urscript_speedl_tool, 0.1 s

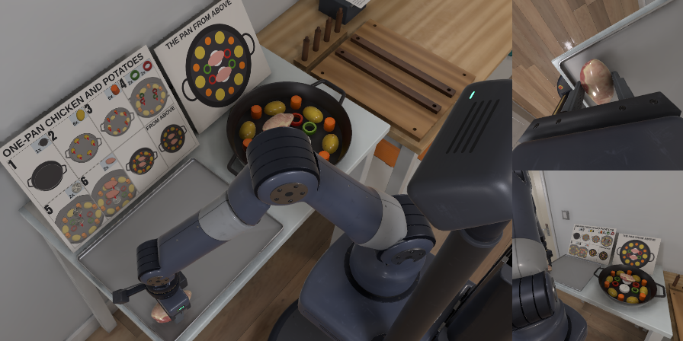R -172 1174 438, -1 100 0, -64 0 77, 52. Base. Camera 2072, 1 83 56, 100 -1 0

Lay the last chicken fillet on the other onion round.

speedl(in_tool([0.002, -0.003, -0.116, 0.00, 0.00, 0.00]), a=5)
rq_move(140)
set_base([0.000, 0.000, 0.00])
